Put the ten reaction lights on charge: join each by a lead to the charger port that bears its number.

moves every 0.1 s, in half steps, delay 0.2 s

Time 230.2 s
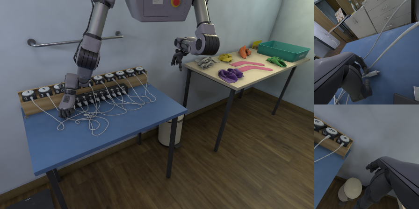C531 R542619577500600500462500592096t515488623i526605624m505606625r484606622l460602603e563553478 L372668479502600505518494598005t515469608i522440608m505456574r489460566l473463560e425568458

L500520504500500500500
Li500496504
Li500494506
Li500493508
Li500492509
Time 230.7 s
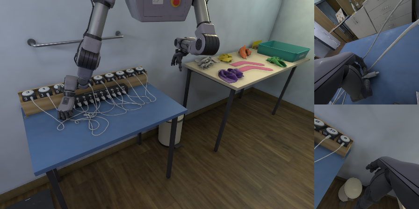C531 R542619577500600500462500592096t515488623i526605624m505606625r484606622l460602603e563553478 L372669478502600504518495598004t515469608i522442604m505456574r489460566l473463560e425569460

Lt500502500i501489510
L502504504i501488510
L501500497i501486510
L496500491497502499500t500503500i501484509
L490496489492504502500i501490502
L489502492i500494500
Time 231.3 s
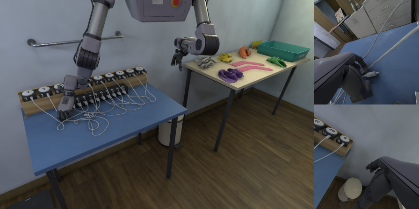C531 R542619578500600500462500592096t515488623i526605624m505606625r484606622l460602603e563553478 L371669478502600504518496598013t515471608i523430614m505456574r489460566l473463560e425569460

L494512496i500499499
L496514497i500502498
L498516501i500503499
Li500503499
L503510505502500499500i500503500
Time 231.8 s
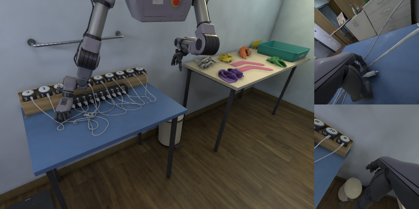C531 R542619577500600500462500592096t515488623i526605624m505606625r484606622l460602603e563553478 L369670475501600501520499598015t515473608i523429611m505456574r489460566l473463560e424570462

hold
Li500503501
hold
Li500503501
hold
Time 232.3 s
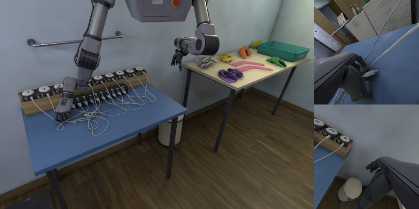C531 R542619577500600500462500592096t515488623i526605624m505606625r484606622l460602603e563553478 L369671476501600500520500598013t515473608i523433609m505456574r489460566l473463560e424570463

Lt501495498i500506498m500500498r500500498l500499498
Lt501491496i499509496m500500497r500500497l500500497
Lt501492497i499508497m500500497
Lt500505502i501495503m500500502r500500502l500500502
Li501490505
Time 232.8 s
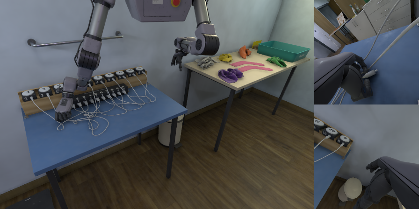C531 R542619577500600500462500592096t515488623i526605624m505606625r484606622l460602603e563553478 L369671476501600501520499598002t516466605i522442606m505456572r489460563l473463557e424570463

Lt499508503i501489505
Lt499505502i501490505
Li501491504
Lt500503501
Lt500503501
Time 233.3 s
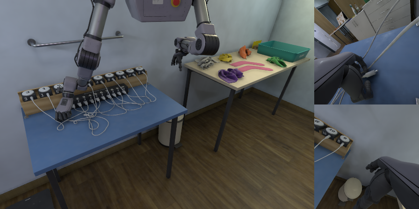C531 R542619578500600500462500592096t515488623i526605624m505606625r484606622l460602603e563553478 L369671477501600501520499598012t515473608i523435609m505456574r489460566l473462560e424570463

Li501493504
hold
hold
L497502490504496498500
L491500486506492495500t500501501
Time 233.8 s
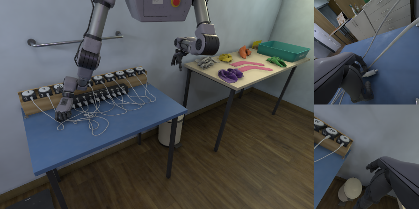C531 R542619578500600500462500592096t515488623i526605624m505606625r484606622l460602603e563553478 L369671477501600501520499598015t516475608i523434609m505456574r489460566l473462560e424570463

L489500486t500499500
L489502492t500498500i500499502
L496506495t500494499i499505500
L499508498i499506499
Li499506500
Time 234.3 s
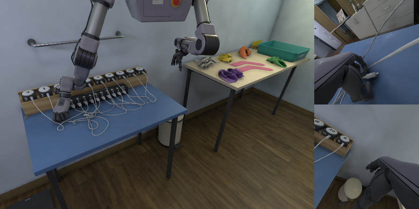C531 R542619577500600500461500592096t515488623i526605624m505606625r484606622l460602603e563553478 L367670474503600503516497599013t515473609i523434610m505456574r489460566l473462560e421569462

Li500505500
Li500504500
Lt500499500i500504500
Lt500497500i500504501
L504502505t500496500
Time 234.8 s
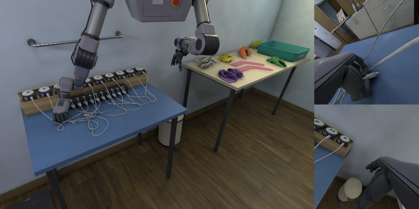C531 R542619577500600500462500592096t515488623i526605624m505606625r484606622l460602603e563553478 L366671474503600503516497599005t516469608i522442608m505456574r489460566l473462560e421569462

L508496507502504499500t500496500i500504501
L513486509502508499500t501496498i500503498m500500499r500500499
L524476513502518499500t502488494i499511493m500500497r500500497l500500498
L528466517501524497500t503480490i499517488
L532458529501522497500t503479489i498518487m500500497r500500497l500500497
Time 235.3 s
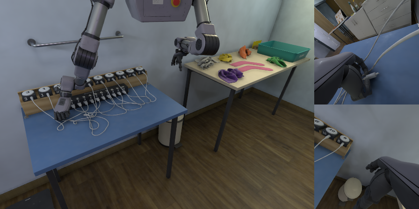C531 R542619578500600500462500592096t515488623i526605624m505606625r484606622l460602603e563553478 L369668476503600504523496597000t515466608i522445609m505456573r489460565l473462559e423567458

L525450539501516497500m500500497r500500497
L507440550502514499500m500500497l500500498
L486432558502514499500m500500497r500500497l500500498
L471430563499510498500i499517488m500500497r500500497l500500498
L463436567499506498500
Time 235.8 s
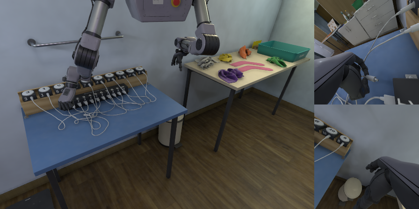C531 R542619577500600500462500592096t515488623i526605624m505606625r484606622l460602603e563553478 L373654486505600504538494592000t512461606i521447608m505456569r489460561l473462556e425564452

L459462571t507484492m500500497r500499497l500499498
L456488570t506486493i499515489m500500497l500499498
L463502560t506489496i499512493r500499498l500499498
L470502543t505493498i499509495m500499497r500499498l500499498
L484502523r500499499l500499498
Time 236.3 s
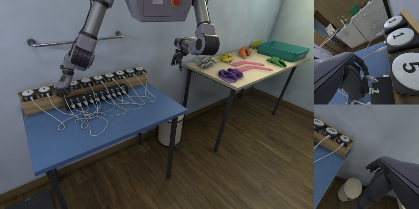C531 R542619578500600500462500592096t515488623i526605624m505606625r484606622l460602603e563553478 L363645504506600503540494591000t511461606i521447609m505456564r488459557l473461553e418568464

Lr500498499
L500500500l500499499
hold
hold
hold
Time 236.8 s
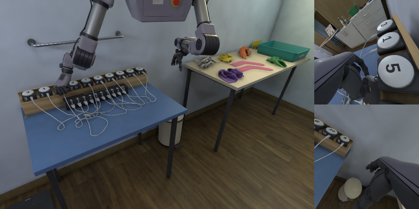C531 R542619577500600500462500592096t515488623i526605624m505606625r484606622l460602603e563553478 L361645507506600503540495591000t512462608i521446610m505455562r488457555l472460551e417569467

L504502494500490500500
L507502488500478500500
L511500486500474500500
L509498487500474500500
L506500490500484500500
L501500497500494500500
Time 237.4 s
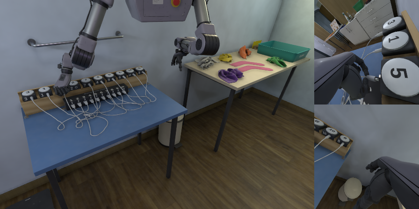C531 R542619577500600500462500592096t515488623i526605624m505606625r484606622l460602603e563553478 L363645504505600505524494597000t512462608i521446610m505455562r488457555l472460551e416569467

hold
hold
hold
L495498509493500495500
L491498518487498491500
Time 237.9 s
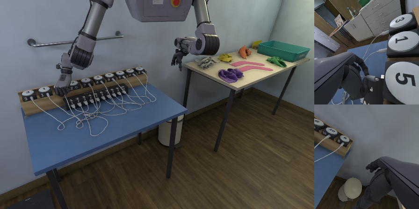C531 R542619577500600500462500592096t515488623i526605624m505606625r484606622l460602603e563553478 L363645504505600505522494597000t512462608i521446610m505455562r488457555l472460551e415568467

L491498518489498492500t504491496i499510494
Lt504492496i499509494
L501500497
hold
hold
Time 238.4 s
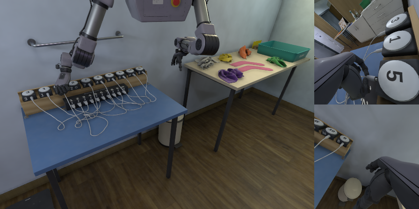C531 R542619577500600500462500592096t515488623i526605624m505606625r484606622l460602603e563553478 L362645506510599498520500598000t512462608i521446610m505455562r488457555l472460551e414571474

hold
hold
L497500504
L494498510
L493498512
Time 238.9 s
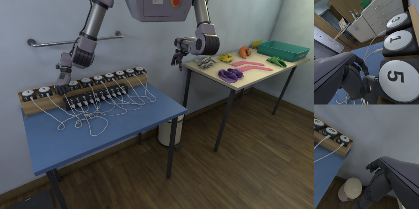C531 R542619577500600500462500592096t515488623i526605624m505606625r484606622l460602603e563553478 L362645506510600498520500598000t512462607i521446610m505455562r488457555l472460551e414571474

L494498510
L495498509
L494496510t504490495i499511493m500500501r500500501
L494496510t504488494i499513491
L492496511t505486493i499515490
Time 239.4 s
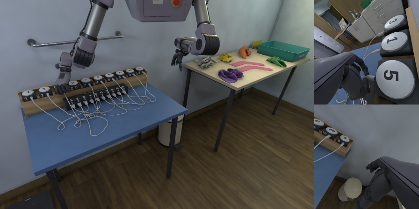C531 R542619577500600500461500592096t515488623i526605624m505606625r484606622l460602603e563553478 L361645508510599498520500598000t512462607i521446610m505455562r488457555l472460551e413571476

L491496513t506485492i499517488
L489496519t506484490i499518486
L487496520t506483490i498519485
L488496521
L488496521t507485491
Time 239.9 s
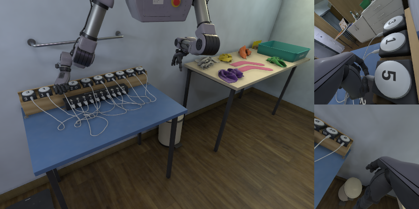C531 R542619577500600500461500592096t515488623i526605624m505606625r484606622l460602603e563553478 L360645509510599497520501598000t511459606i521446610m505455563r488457556l472460551e413571478

hold
hold
L495498509t506490494i499515490
L498498505t502496498i500506497
L500500500t500501500i500500501
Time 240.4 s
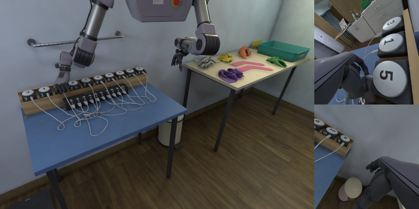C531 R542619577500600500462500592096t515488623i526605624m505606625r484606622l460602603e563553478 L360644509510599498520500598000t511458606i521446610m505455563r488457556l472460551e413571478

L501500497i500499500
L503500496t500501500i500499500
L505498493t500501500i500499499
L517484481t500503500i500497500
L534472468t502507500i501493499m500501503r500501503l500501502
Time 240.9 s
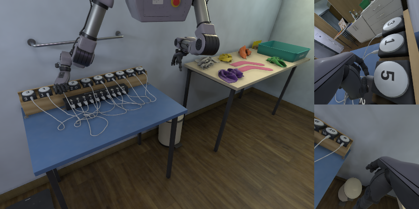C531 R542619578500600500462500592096t515488623i526605624m505606625r484606622l460602603e563553478 L360644509510600498520500598000t510460607i522444610m505455563r488457556l472460551e413571476

L557476457501496502500t504507501m500500506r500503506l501502505
L578488451502492504500i500497500m500500506r500503507l501502506
L590504452504488503500t503503501m500500506r500502506l500502506
L592514456504488503500t502502501m500501505r500501504
L589516459504490503500m500501504l500500503
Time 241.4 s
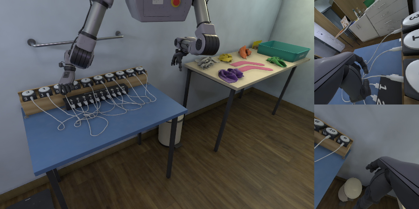C531 R542619577500600500462500592096t515488623i526605624m505606625r484606622l460602603e563553478 L378640497507600501514499599006t514468608i522438610m505456571r489460564l473462557e420567458

L589520459504490503500
L587534460504488503500r500500501l500500501
L576550465504488503500m500500501
L558568474502490504500
L538578482503492505500
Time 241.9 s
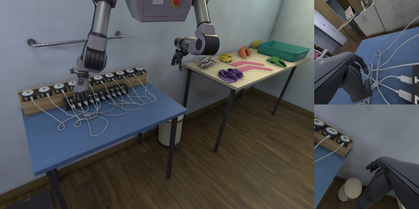C531 R542619577500600500462500592096t515488623i526605624m505606625r484606622l460602603e563553478 L398648488504600504506496600006t515469608i522439610m505457574r489460566l473462560e440566450

L520572490504492503500
L511556495503494501500
L504530498
hold
L500500500
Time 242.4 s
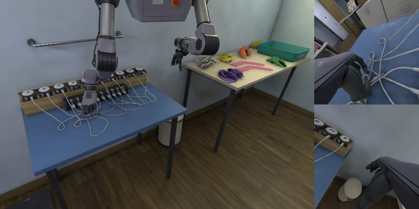C531 R542619577500600500462500592096t515488623i526605624m505606625r484606622l460602603e563553478 L404664485501600506500494600006t515469608i522439610m505457574r489460566l473462560e447570455

hold
L497500499501498502500t500498500i500502499
L487504495504486500500
L478506491506476499500t501495498i500505497m500500498r500499498l500500498
L481512493506482499500t501500500i500501500m500499500r500499500l500500499
L494518496t500500501i500499501m500500501l500500501
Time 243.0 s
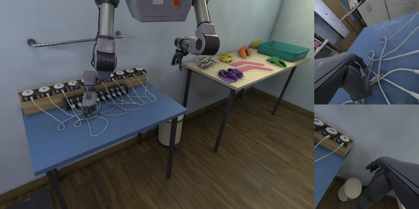C531 R542619577500600500462500592096t515488623i526605624m505606625r484606622l460602603e563553478 L402664484500600509491492599003t515467608i522441609m505457574r489460566l473462559e443569454

L503518501m500500501r500500501l500500501
L501512502t499502501i500497501
L498506505t500502500
L500504509
L501508511t500502500
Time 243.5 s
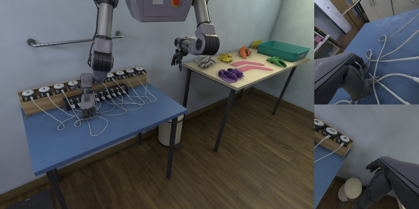C531 R542619577500600500462500592096t515488623i526605624m505606625r484606622l460602603e563553478 L401668484501599510488490599004t515467608i522439610m505456574r489459566l473462559e441570456

L501512511
L502514504
L501514502
L501510502
L501510502
